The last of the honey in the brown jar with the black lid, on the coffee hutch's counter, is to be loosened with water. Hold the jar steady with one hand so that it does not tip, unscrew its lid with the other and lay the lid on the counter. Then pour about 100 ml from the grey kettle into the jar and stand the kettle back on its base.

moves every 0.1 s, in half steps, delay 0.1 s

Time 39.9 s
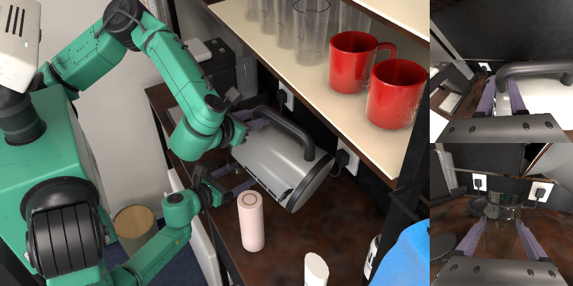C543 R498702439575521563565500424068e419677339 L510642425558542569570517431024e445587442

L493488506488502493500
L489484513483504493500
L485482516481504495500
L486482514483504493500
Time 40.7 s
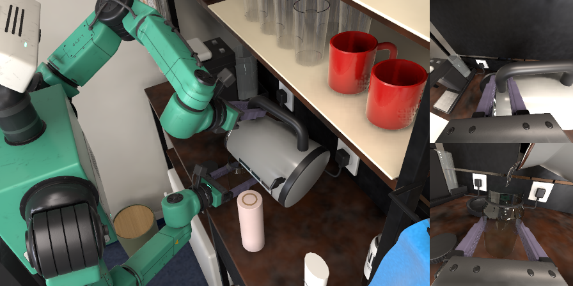C543 R498702439574521563565500424068e419677339 L508640429561549562567510427024e440585451

hold
hold
hold
hold
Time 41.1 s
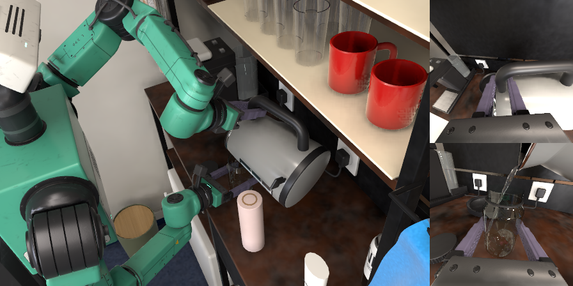C543 R498702439574521563565500424068e419677339 L508640429561549562567509427024e440585452

hold
hold
L494492500490500492500
L491490501488500491500
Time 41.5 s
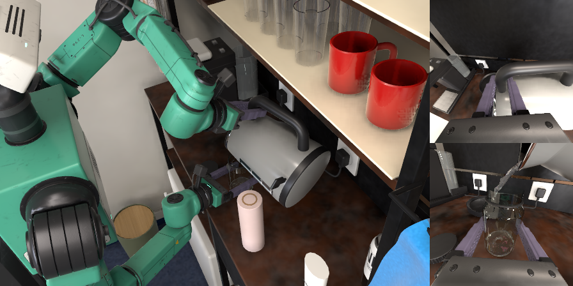C543 R498702439574521564565501424068e419677339 L508640429561550561567508426024e439585452

L488488504489500489500
L489490502489498489500
L492490499
hold
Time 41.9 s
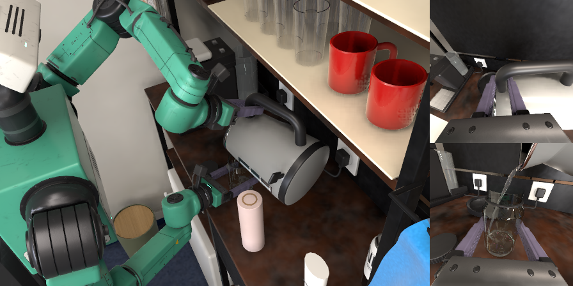C543 R498702439574521563565500424068e419677339 L506639430563550559568502427024e438585455

hold
hold
hold
hold
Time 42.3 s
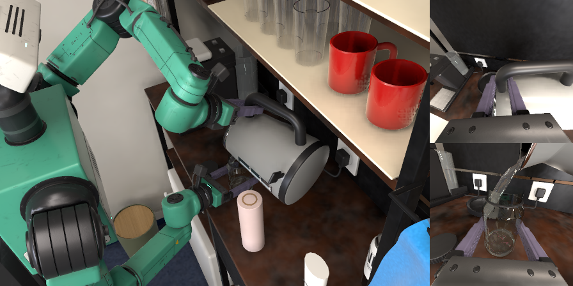C543 R498702439574521563565500424068e419677339 L506639430562550560568503427024e438585455

L496492494
hold
hold
hold
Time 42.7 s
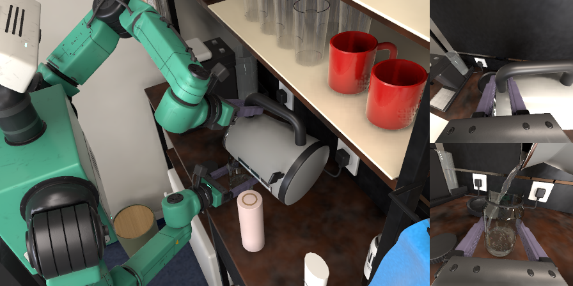C543 R498702439574521563565500424068e419677339 L506639430562550560568503427024e438585455

hold
hold
hold
hold
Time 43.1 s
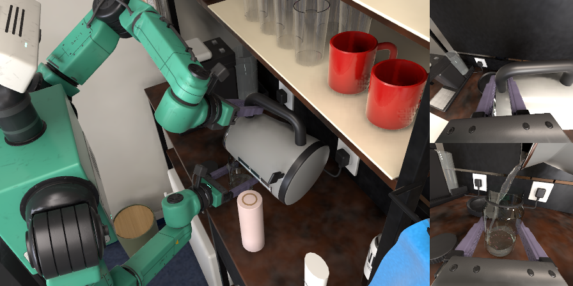C543 R498702439574521563565500424068e419677339 L506639430562550560568503427024e438585455

hold
hold
hold
hold
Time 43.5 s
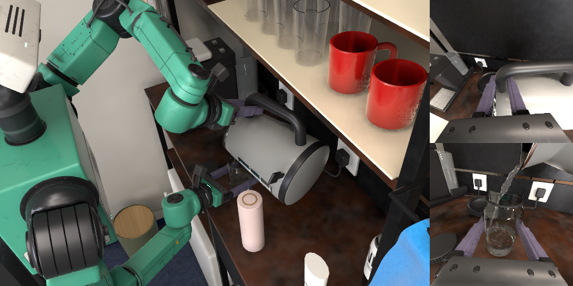C543 R498702439574521563565500424068e419677339 L506639430562550560568503427024e438585455

hold
hold
hold
hold
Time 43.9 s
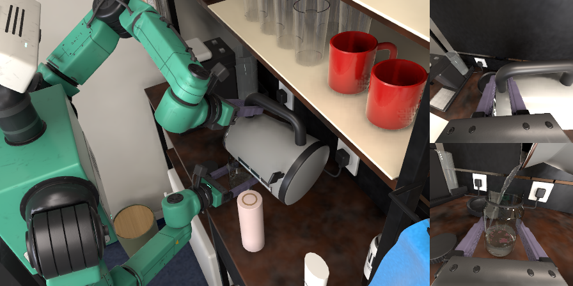C543 R498702439574521563565500424068e419677339 L506639430562550560568503427024e438585455

L498494495495500496500
L510498485505500504500
L521504474514502514500
L529508464517502517500
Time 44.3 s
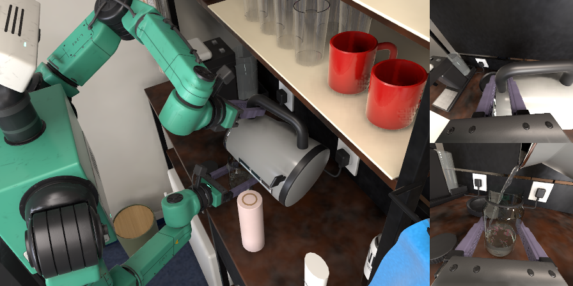C543 R498702440575521563565500424068e419677339 L509640428558551564567514427024e442586449

L532506461518502515500
L532504463518502515500
L529504464518502515500
L529502464518502515500
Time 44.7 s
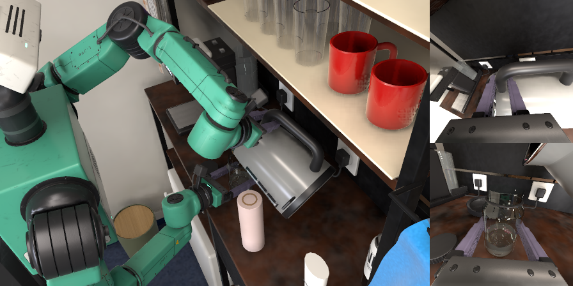C543 R498702439574521564565501424068e419677339 L516642421550549572564536432024e447589437

L530500467518504515500
L528498479513506511500
L523494501510508508500
L519486540510514508500
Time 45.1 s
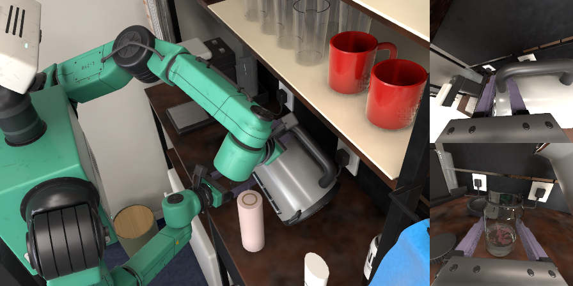C543 R498702439574521564565501424068e419677339 L523644416545545577555555437024e451595422

L516480575513520510500
L513478589517520511500
L512480584520518514500
L514484574522516515500
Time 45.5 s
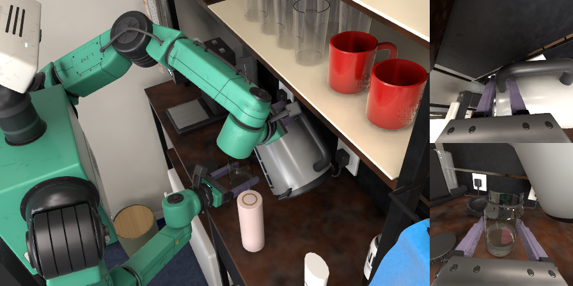C543 R498702440575521563565500424068e419677339 L528641433552539576538569438024e449590435

L516488569522514515500
L516492564522512515500
L514494563525510514500
L514500557527510515500
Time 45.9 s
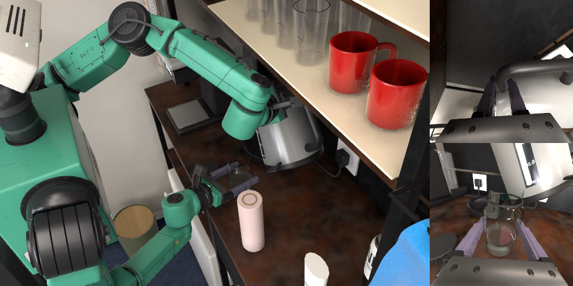C543 R498702440574521563565500424068e419677339 L533641449556531577524583450024e447590441

L515506551528508515500
L514514542528502515500
L512520530530500516500
L504528519528498517500
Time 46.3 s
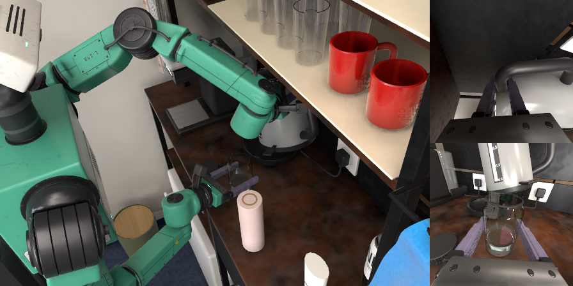C543 R498702440574521563565500424068e419677339 L537645459556520581512594469024e449595440

L496532511527498515500e522548483
L487532506525500514500e517544489
L480530503523502513500
L478526502517502511500
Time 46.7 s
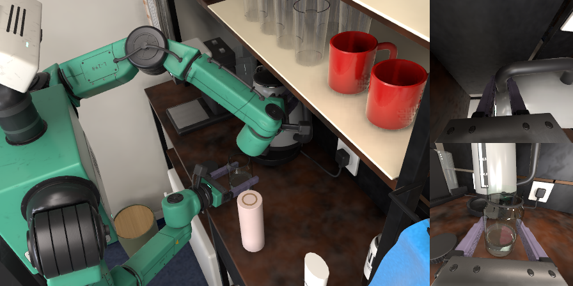C543 R498702440574521563565500424068e419677339 L536654462554511583503599485024e452603438

L482522502512502507500
L489510500509502504500
L494498500509500505500
L494492498509500505500
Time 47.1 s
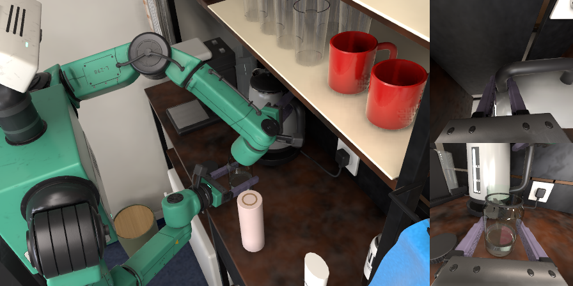C543 R498702440574521563565500424068e419677339 L534658462555508583500600490024e453605437

hold
L496492499506500502500
hold
hold
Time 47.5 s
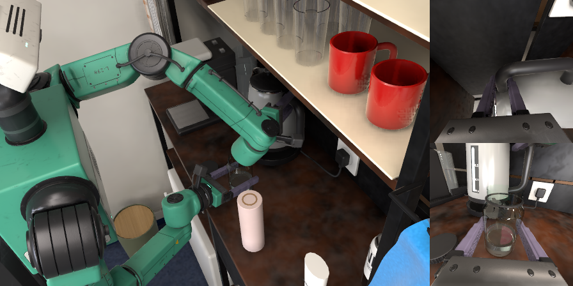C543 R498702440574521563565500424068e419677339 L534658462555508583499600491024e453605437

L494500498
L494508500506500500500
L494512500
L496512500506500500500
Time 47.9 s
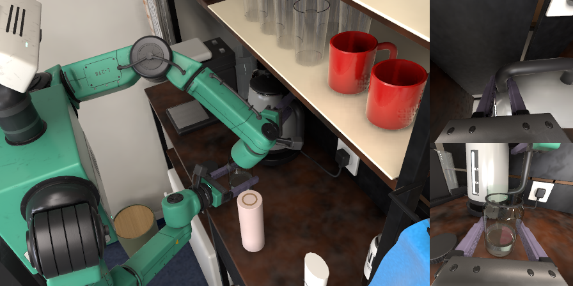C543 R498702440574521563565500424068e419677339 L533661463555507583500600492024e453607437

L494514498
L494510498
L494508498
L496506499e499516502
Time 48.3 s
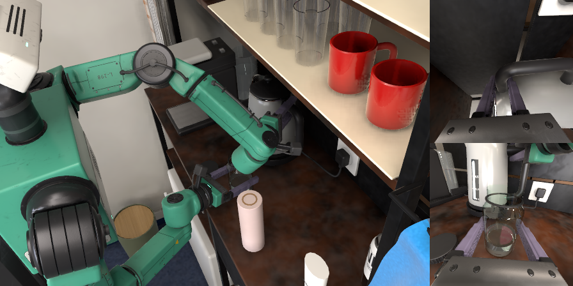C543 R498702440574521563565500424068e419677339 L533665463555506583500600492024e454610436

L497502497e500520506
L496500499501498503500
hold
hold
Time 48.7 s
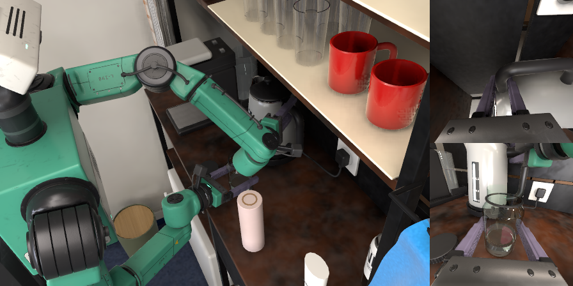C543 R498702440575521563565500424068e419678339 L533666463554505584501600493024e454613437

R499498497500500500512 L499502497497500501524
hold
hold
hold
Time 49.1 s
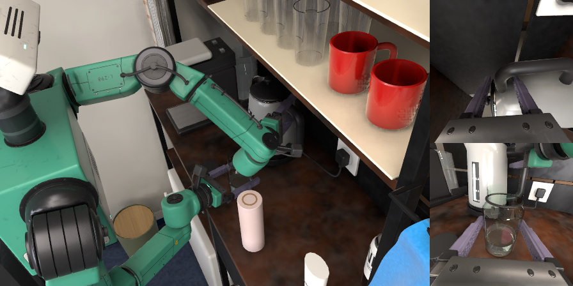C543 R498702439574521563565500424080e419678339 L533666463554506584501600492048e454613437

R496498499 L496500499
R485496490 L489498489
R473492477 L481496478
R462486466 L474496466
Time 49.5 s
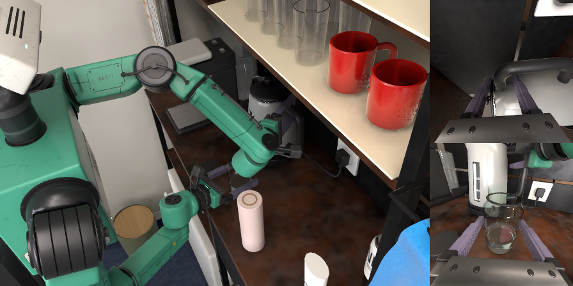C543 R496702438574521563565500424080e418678338 L532666461554507584501600492048e454613437

R452484458 L472494461
R443482452 L471494459
R440482449 L473496464
R445482453 L485498479
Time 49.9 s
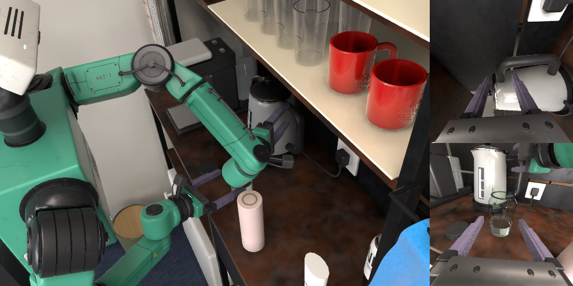C543 R485698428574521564565500424080e409675329 L527666453555507583501600492048e454610435

R457486462 L494498493
R476492480
R491496495
hold
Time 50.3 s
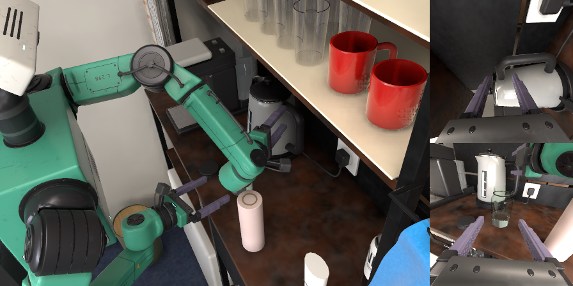C543 R478696422574521563565501424080e404672319 L525666451554506584501600492048e454610434

hold
hold
hold
L490500498490504503500
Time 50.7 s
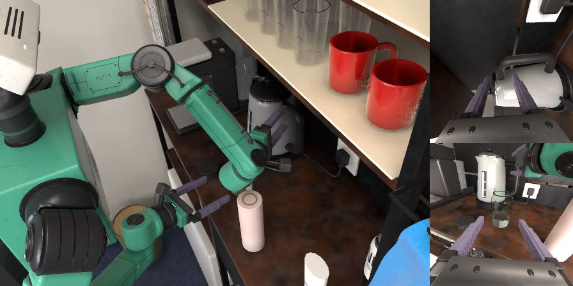C543 R478696422574521563565500424080e404672319 L525666451554506584501600492048e454610434

L480504496480510507500
L472504495472512511500
L465502495470510512500
L466498493468510511500
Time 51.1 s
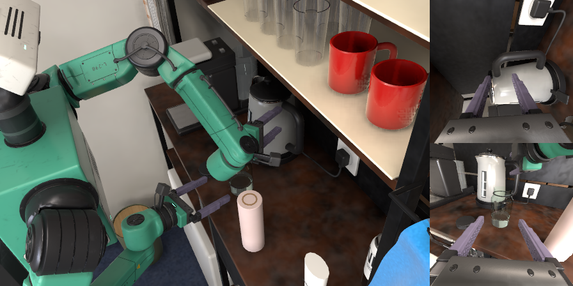C543 R478696422574521563565500424080e404672319 L520667450560526576492596474048e450601444

L467498491467510513500
L468496490469508514500
L468496490469508514500
L468494488468508516500
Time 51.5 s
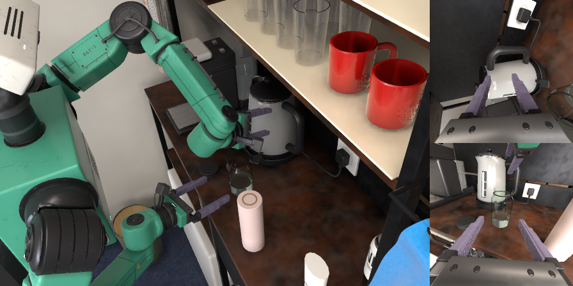C543 R478696422574521563565500424080e404672319 L513666448561548563480586453048e441593456

L468494488468508516500
L468496488468508516500
L471498487466506515532
L473500485466506515500
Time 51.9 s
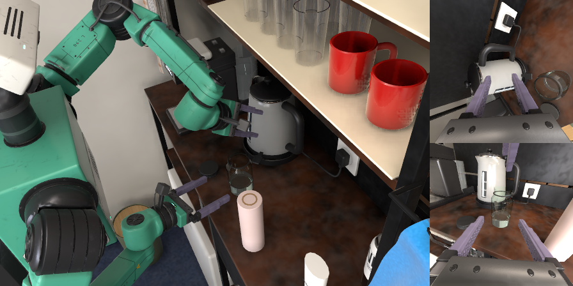C543 R478696422574521563565500424080e404672319 L506665446557569545468569435048e431591467

L473504485468508516500
L473508485468508516500
L473514485468508516500
L473520487466508515500
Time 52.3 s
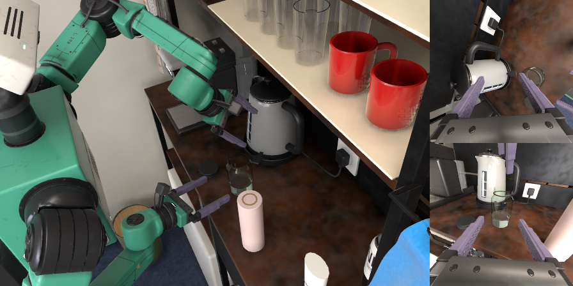C543 R478696422574521563565500424080e404672319 L501667443550583523457548423080e421595476

L473524487467508513500
L470528488468510511500
L469532490466512510500
L468532490468512511500
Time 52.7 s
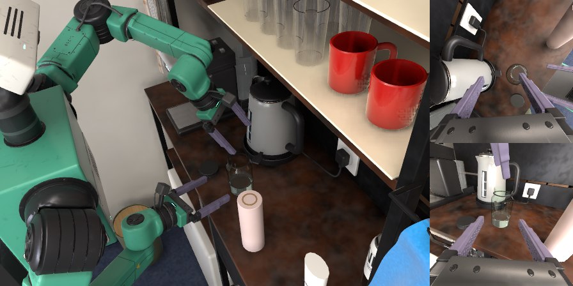C543 R478696422574521563565500424080e404672319 L495674440543590498447523418080e412603482

L467528491470510512500
L471518491472508511500
L478510491477508508500
L487502495
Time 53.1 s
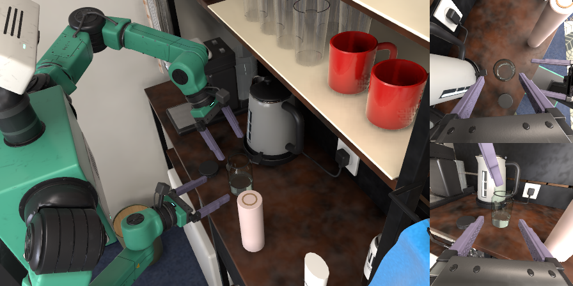C543 R478696422574521563565500424080e404672319 L489678439535591477441502420080e406609485

L495500496
L498498495499500502500
hold
L499500497500500500500
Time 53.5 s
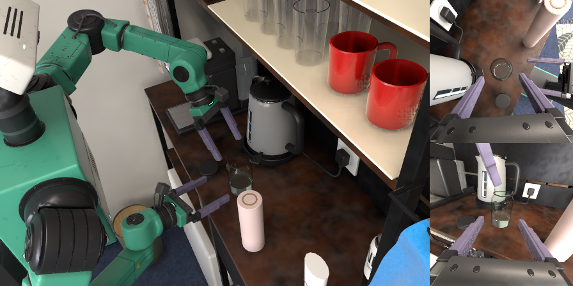C543 R478696422574521563565500424080e404672319 L488678439533591475440500420080e405610486

L498500499
L499502497
L505514493
L511528489e524500494
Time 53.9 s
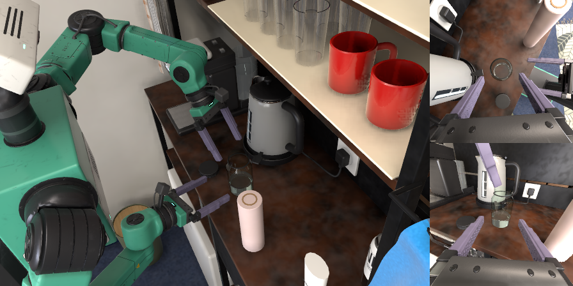C543 R478696422574521563565500424080e404672319 L488679439534591475440500420080e405610486

L514538486
L517542485
L514540486
L511534487
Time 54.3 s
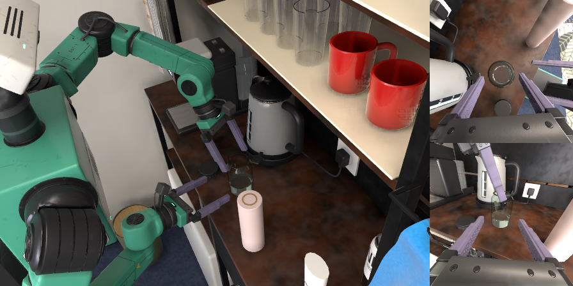C543 R478696422575521563565500424080e404672319 L492689436533591475440500420080e412612484

L510528491
L507522492
hold
L499502497
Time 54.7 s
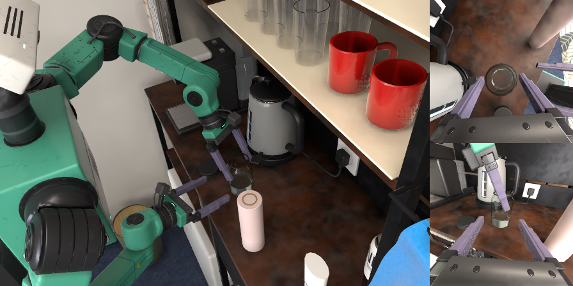C543 R478696422574521563565500424080e404672319 L494694434533591475440500420080e416614483

hold
L499498497500500500460
L499498497500500500460
L499498497500500500460
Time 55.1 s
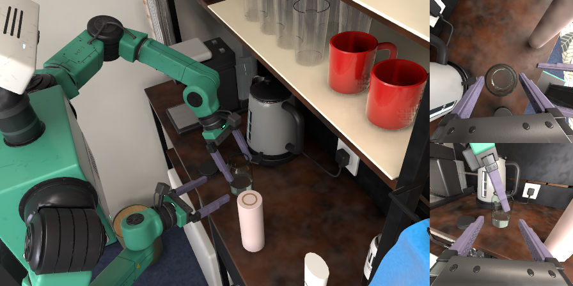C543 R478696422574521563565500424080e404672319 L494694434533591475440500420074e416614483

L499498497500500500460
L499500497500500500490
L499500497500500500490
L499500497500500500490
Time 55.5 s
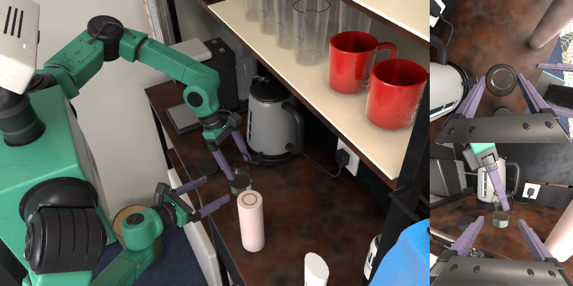C543 R478696422574521563565500424080e404672319 L494694434533591475440500420069e416614483

hold
hold
hold
hold
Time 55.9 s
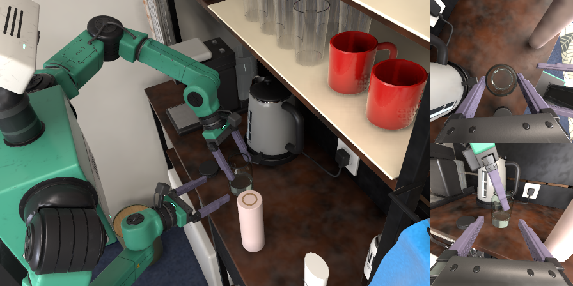C543 R478696422574521563565500424080e404672319 L494694434533591475440500420069e416614483

L504492491
L513488484500498500500
L525486475501496498500
L531488471501494498500
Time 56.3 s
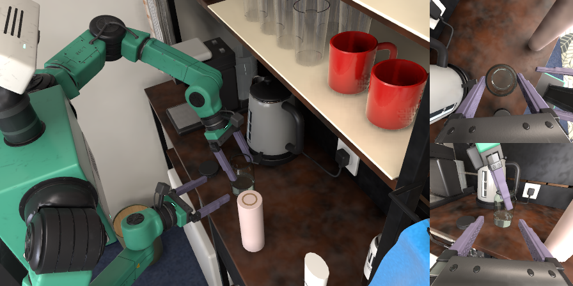C543 R478696422574521563565500424080e404672319 L497693432534591475441500419069e419613481

L536490467501494498500
L542494465500494500500
L548496461500492500500
L555496459501492498500
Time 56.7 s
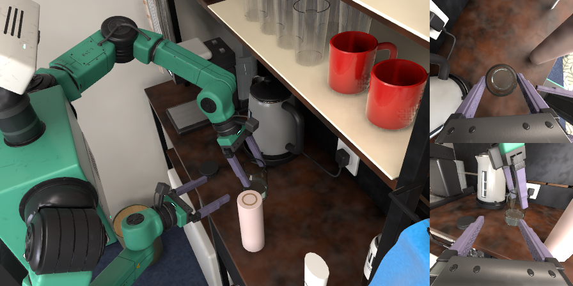C543 R478696422575521563565500424080e404672319 L505693425534591477445499417069e426613477

L557496458501492498500
L558496456501490498500e554498448
L559494454501490498500
L557494451499490497500
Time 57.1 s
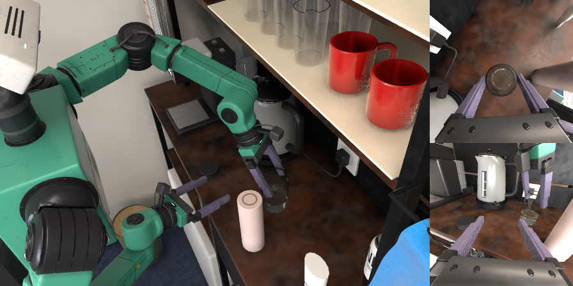C543 R478696422575521563565500424080e404672319 L519692415536591480451500413069e441614464

L554496450499490497500
L551496447501488498500
L544494442501488498500
L535494436501488498500
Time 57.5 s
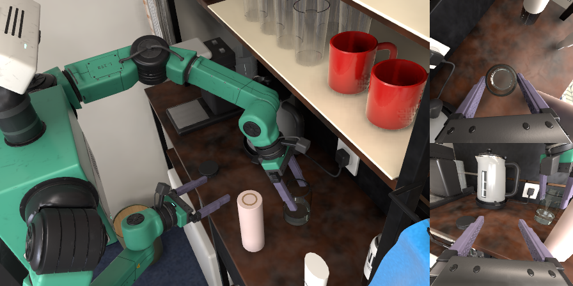C543 R478696422575521563565500424080e404672319 L529693404537591482458500409069e448616453

L521496435501488498500
L508496435501488498500
L496496438501490498500
L487496446499492497500
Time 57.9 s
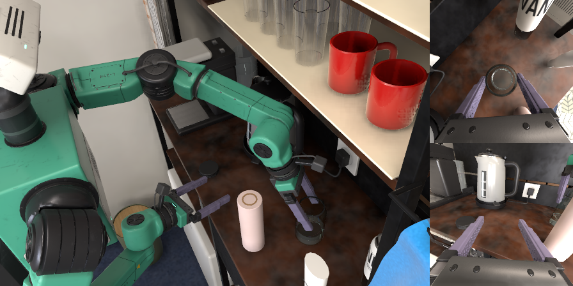C543 R478696422575521563565500424080e404672319 L534693390539591486466500406069e453617439

L481498456499494497500
L478500463500494500500
L479504471
L483506478
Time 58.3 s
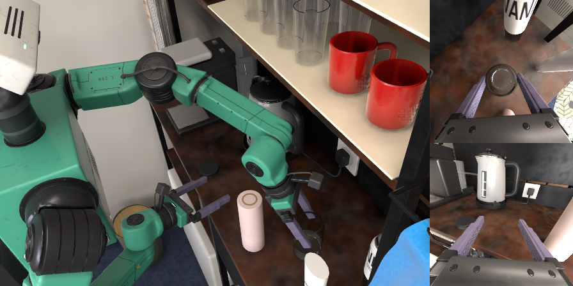C543 R478696422574521563565500424080e404672319 L530693381540591488471500404069e454616433

L489504489
hold
hold
L496500500500500500511
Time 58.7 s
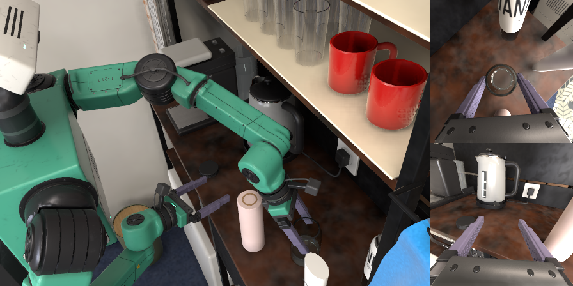C543 R478696422574521563565500424080e404672319 L529694379540591488471500404069e454615432

hold
hold
hold
L497496501
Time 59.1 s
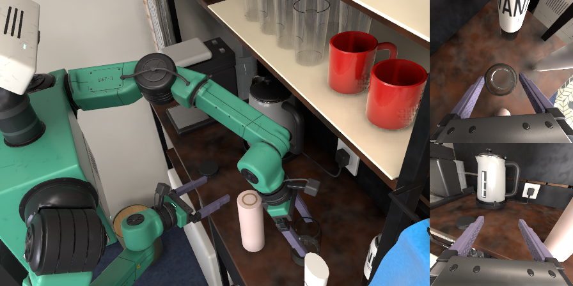C543 R478696422574521563565500424080e404672319 L528694379540591488471500404080e454615432

L493484502
L485468505
L476452506
L469440507
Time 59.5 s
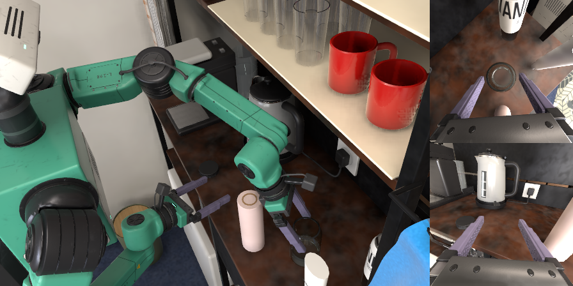C543 R478696422574521563565500424080e404672319 L526688379541591488471500404080e454610435

L459438512
L449440516
L444454517
L449468516
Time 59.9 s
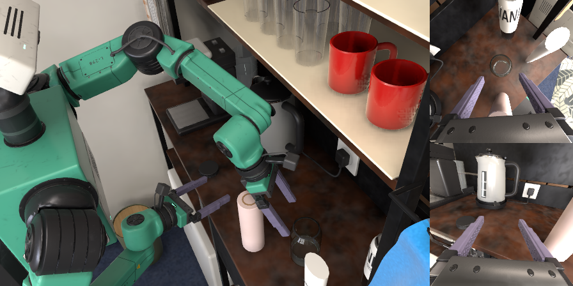C543 R478696422574521563565500424080e404672319 L516676382541590488471500404080e449599444

L469484509
hold
L498500499
hold
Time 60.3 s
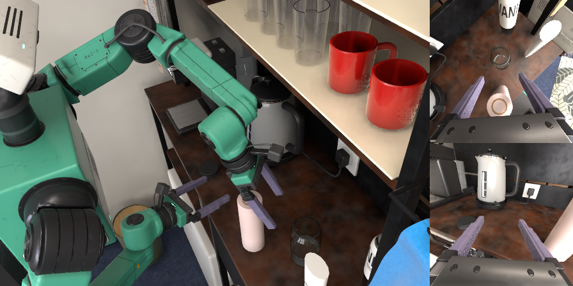C543 R478696422574521563565500424080e404672319 L512674384541591488471500404080e448597446

hold
hold
L497498501
L497500501
